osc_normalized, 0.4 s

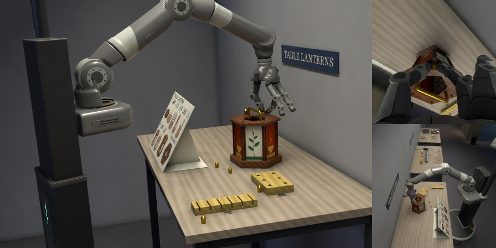R 744 -94 210, 0 0 -100, 30 -95 0, 11, tips 0 -18 176, 30 108 171, 0 15 178, -30 95 177. Base. Camera -483 -1592 614, 48 85 -23, 86 -50 -6

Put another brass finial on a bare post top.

[0.000, 0.001, -0.003, 0.000, 0.000, 0.000, 0.79, 0.000, -0.083, 0.026, 0.000, -0.013, 0.012, 0.000, 0.101, 0.032, 0.000, 0.000, 0.000, 0.000, 0.000, 0.000]
